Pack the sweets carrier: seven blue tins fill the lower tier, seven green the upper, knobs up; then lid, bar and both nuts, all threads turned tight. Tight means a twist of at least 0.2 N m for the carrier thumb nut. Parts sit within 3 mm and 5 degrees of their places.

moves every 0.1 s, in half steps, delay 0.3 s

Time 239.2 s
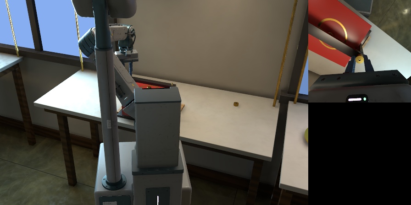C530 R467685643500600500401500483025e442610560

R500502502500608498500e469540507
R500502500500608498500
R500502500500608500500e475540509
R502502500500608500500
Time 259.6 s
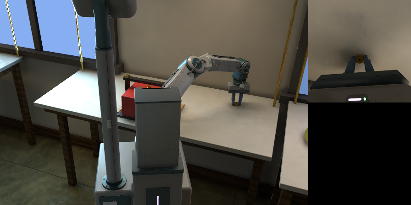C530 R614732648501600500400501500025e542655600

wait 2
R498476500
R494448497500494500500e488474501
R477416492500476500500
R453398485500454500500
R426398476500436500500
R407412470498424500500
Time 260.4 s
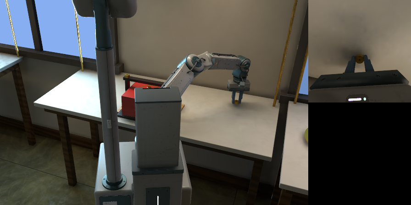C530 R614727648501600500400501498025e541653600

R393430467498414500500e400396471
R387442462498408500500e404400460
R387452462498406500500e415404447
R389456462498406502500e428410436
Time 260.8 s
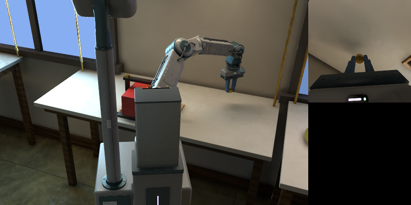C530 R600706643502600500410502456025e525631598

R389458462498406502500e437418427
R387458464500406500500e447422416
R383458462500406500500e454426407
R382456459498408500500e462432401
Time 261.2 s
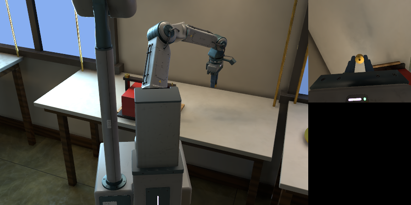C530 R576695636501600501459501409025e506610587

R380456459498414500500e471440398
R379460461498424500500
R393468465500440502500
R411478470500456502500
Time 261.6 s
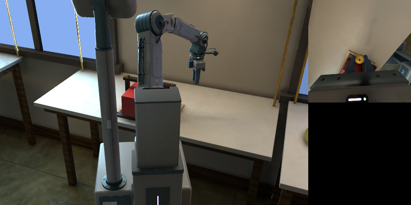C530 R551686628501600501528501404025e496593567

R444498482498476500500
R471514491498492500500
R490514499
hold
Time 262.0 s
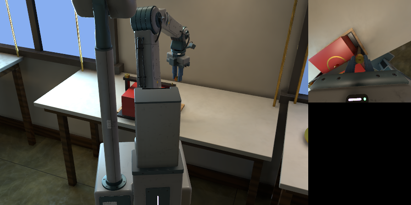C530 R528680621500600501568501427025e493584547

hold
R500500500
hold
R500504500
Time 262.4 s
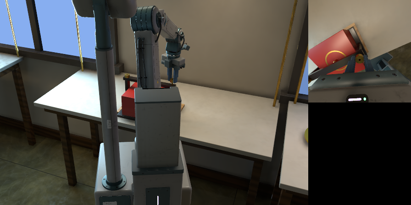C530 R524682619500600500571500429025e493584546

R500508502
R500510502
R500510500
R500510498
R500512500
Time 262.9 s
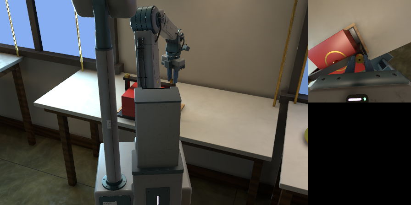C530 R524683620500600500571500429025e493584547

R500508500
hold
hold
R500502500500542500500
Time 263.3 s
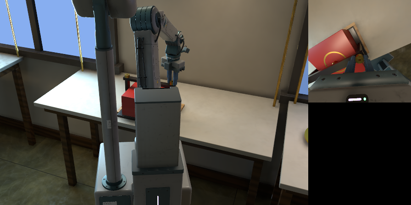C530 R524685620500600500571500429025e492585548

R500502500500586500500e481504506
R500502500500604500500
R500502500500604500500
R500502500500604500500e475506509
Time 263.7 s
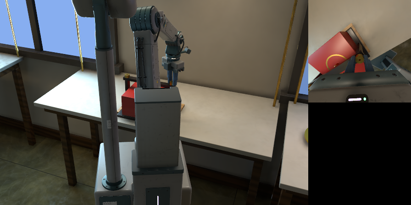C530 R524685620500600501554500416025e492585548

R500502500500606500500
R500502500500606500500e469510511
R500502498500604500500
R500502498500604500500e462512516
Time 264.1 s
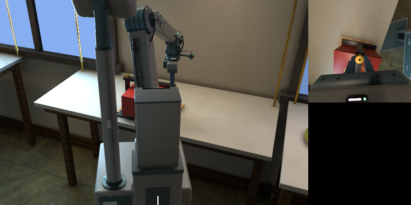C530 R524685620500600501479501402025e487586550

R500502498500606500500
R500502498500606500500e454520521
R500502498500604502500
R500502498500604500500e449530525
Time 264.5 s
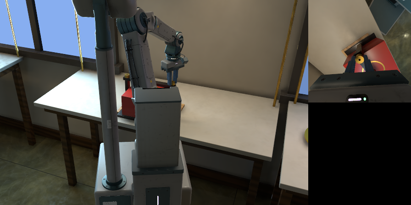C530 R524685620501600501416501445025e480588552

R498502498498606500500
R498502498498606502500
R498502498500604502500e450540533
R498502498500604500500
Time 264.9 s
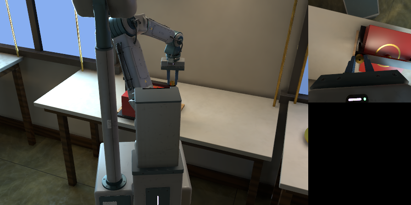C530 R524685620501600501402501520025e470593557

R498502498500606500500
R498504500500606502500e456550536
R498504500500604502500
R498504500500604502500
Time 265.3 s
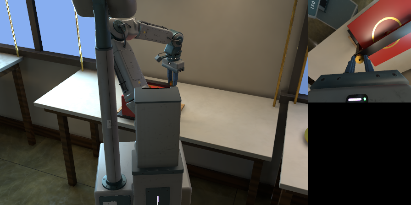C530 R524685620501600501445500584025e460601563

R498504500500604502500e466554533
R498504500498604502500
R498504500498606500500
R498504500500606500500e477556532
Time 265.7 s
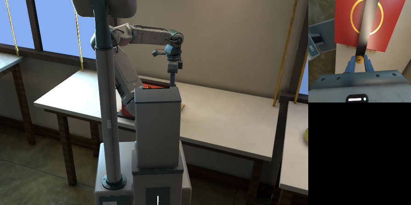C530 R524685620500600501520499598025e452611570

R498504500500604500500
R498504500500604500500e483554528
R498504500500604502500
R498504500498606502500e491552527
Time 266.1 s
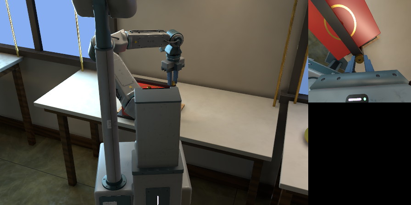C530 R524685619501600501583499555025e446622577

R498504500500598502500
R498504500500562500500
hold
hold
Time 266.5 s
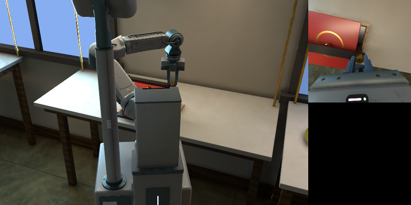C530 R524685619500600501598500481025e443633583

hold
R500500500500500500500
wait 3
R500502500500452500510
R500504500500402500500e508456479
R500502500500384500500
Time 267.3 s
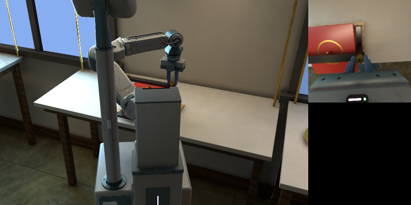C530 R524685619501600501593500464025e443636584

R500500500500384500500e513446471
R500498500500382500500
R500498500500382500500e519444470
R500498500500382500500
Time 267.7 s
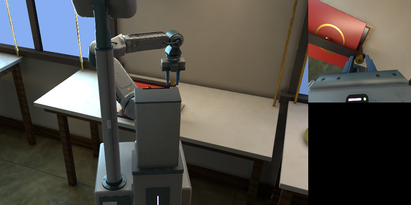C530 R524686619500600501598500520035e444628580

R500500500502384500500
R500498500502384500500e532446465
R500498500500384498500
R500498502500382498500
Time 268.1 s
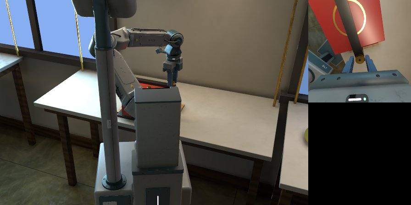C530 R524685619500600500547500588035e449616574

R500498500500382500500e546448465
R502498498500384500500
R500500500500384500500e552456467
R500498500502384500500
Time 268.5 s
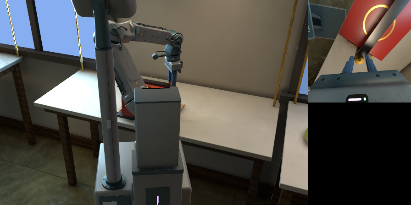C530 R524685620501600500462500592035e457604566

R500498500502384498500e554464469
R502498500500384498500
R500500500500384498500
R502500500500384500500e546480479
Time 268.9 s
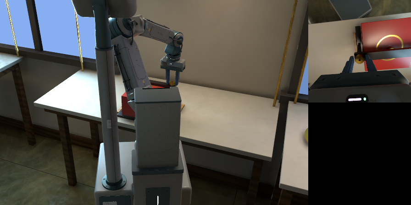C530 R524685620500600501404500529035e469594558

R500498498500384500500
R500500502500382500500
R502498500500382500500e532490487
R500498500500384498500
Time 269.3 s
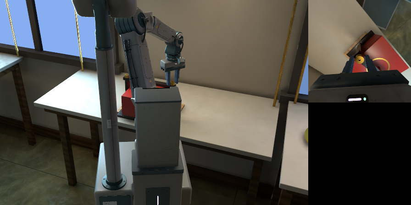C530 R524685619500600501416501445035e480588553

R498500500500392498500
R502500500500432500500
R502500500
hold
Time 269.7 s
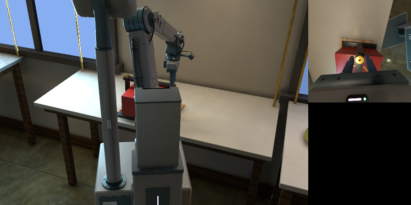C530 R524685620501600501489501401035e487586550

hold
R500500500500546500479
R500500500500590500500e477504508
R500500500500606500500
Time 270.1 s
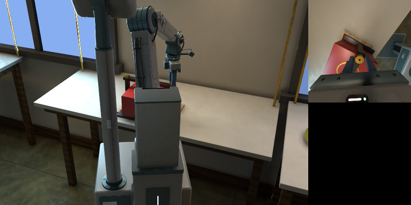C530 R524685620500600501519500402035e490585549

R500500500500608500500e469510511
R500500500500608500500
R500500500500608500500e460514516
R500500502500608500500
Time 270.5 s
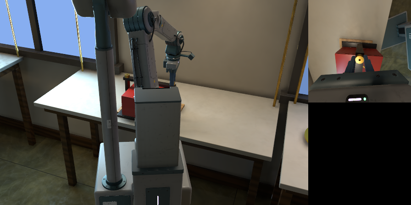C530 R524685620501600501467501406025e486586550

R500502502500608500500e454520521
R500502502500608500500
R500502502500608500500e449528525
R500502502500608500500
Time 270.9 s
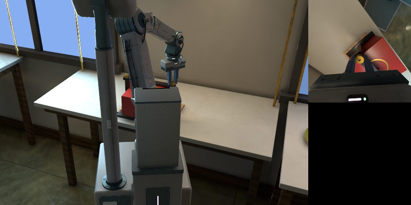C530 R524685619501600500409501459025e478589553

R500502502500608500500e446538531
R502502502500608500500
R502502502500608500500e450546535
R502502502500608500500
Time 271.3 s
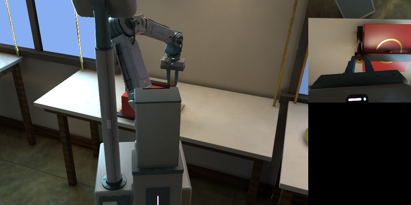C530 R524685619501600500408501538025e468595559

R502502502500608500500e454552535
R502502500500608500500
R502502500500608500500e462554534
R502502500500608500500
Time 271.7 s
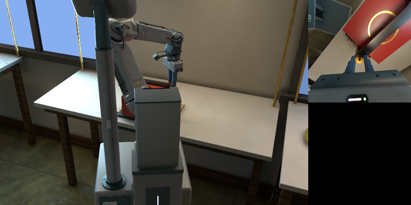C530 R524685619500600500464500593025e457604566

R502502500498608500500
R502502500498608500500e474558533
R502502500498608500500
R502502498500608500500e483556530
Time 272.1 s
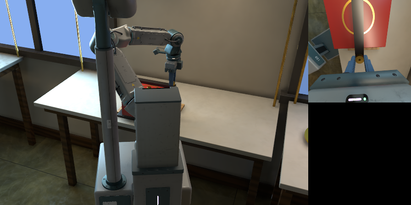C530 R524685620500600501543499590025e449615573

R502502498500608500500
R500502498498608500500
R500502498498600500500e491550525
R500502498498564500500
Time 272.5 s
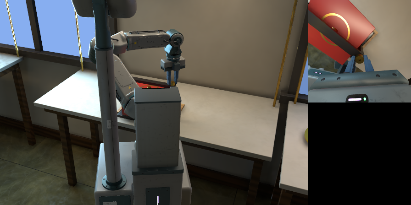C530 R524685620500600501595500531025e445627579

hold
hold
hold
R500502498500452500510
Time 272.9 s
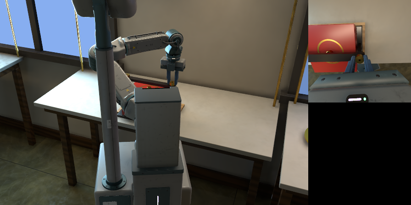C530 R524685620501600501594500465025e443636584

R500502498500402500500e506456479
R500502498500382500500
R500500500500382500500e513446471
R500500500500382500500
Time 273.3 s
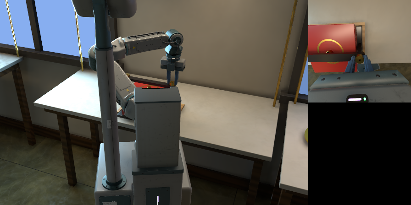C530 R524685620501600501597499476026e443634583

R500500500500382500500e521446470
R500498500500384500500
R500498500502384500500
R500498500502384500500e532444465
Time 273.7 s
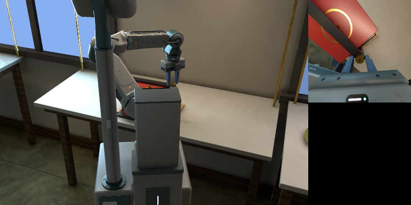C530 R524685619500600500580500560035e446622577

R500500500500384498500
R500500502500382498500
R500498500500382500500e546448465
R502498498500384500500
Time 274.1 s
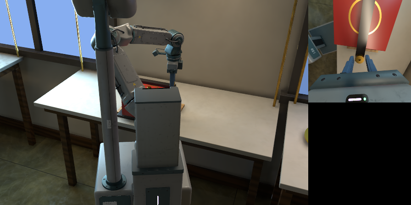C530 R524685619500600501505499600035e453610570

R500500500500384500500e552456467
R500500500502384500500
R500498500502384498500e554464469
R500498500500384498500
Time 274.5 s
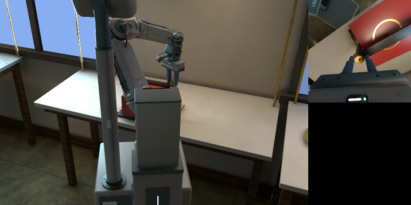C530 R524685620500600500426500567035e463599562

R500500500500384498500
R502500500500384500500e546480479
R502498498500384500500
R500500500500382500500
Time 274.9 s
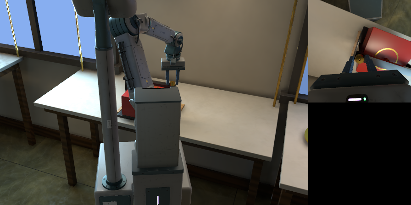C530 R524685620501600501401501486035e474591555

R500500500500382500500e532490487
R500500500500384498500
R498500500500392498500
R502498500500432500500
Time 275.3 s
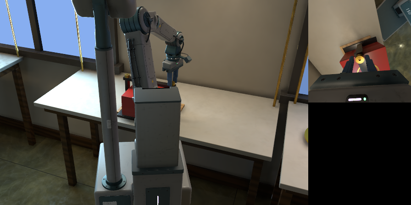C530 R524685620500600501448501415035e485587551

R502500500500476500500
hold
hold
R500500500500546500480
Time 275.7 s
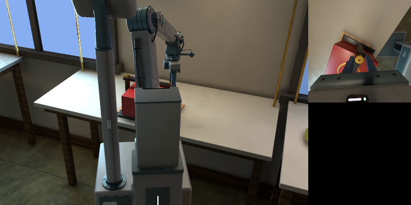C530 R524685620501600501518500402035e490585549

R500500500500590502500e475506507
R498500500500606502500
R498500500500608500500
R500500500500608500500e466510513
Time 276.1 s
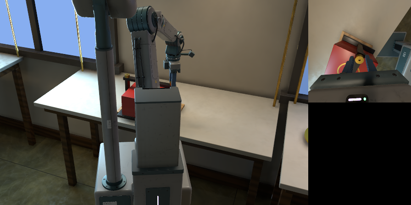C530 R524685620501600501507501400025e489585549

R500500502500608500500
R500500502500608500500e458516520
R500500502500608500500
R500500502500608500500e451524523
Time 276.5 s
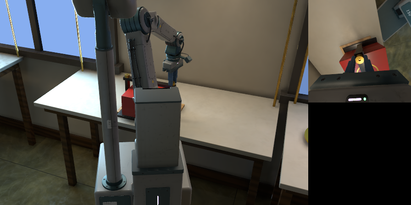C530 R524685619500600501433501426025e482587552

R500500502500608500500
R500500502500608500500e446534531
R500500502500608500500
R502500502500608500500e448544533
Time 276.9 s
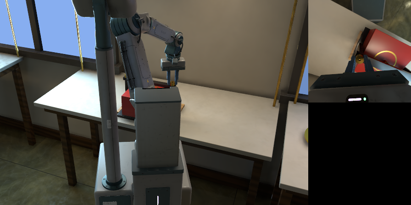C530 R524685619501600501400501498025e473591556

R502500502500608500500
R502502502500608500500e452550535
R502502502500608500500
R502502502500608500500e460552536
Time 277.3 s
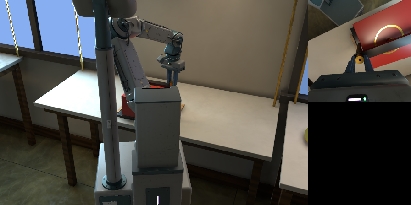C530 R524685619501600500430500571025e462599562

R502502500500608500500
R502502500500608500500e468556535
R502502500498608500500
R502502500498608500500e476556534
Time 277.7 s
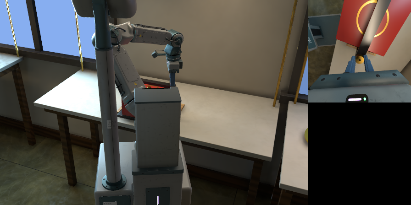C530 R524685620500600501504499600025e452610569

R502502500500608500500
R502502498500608500500e485556531
R502502498500608502500
R500502498498608502500e491554529
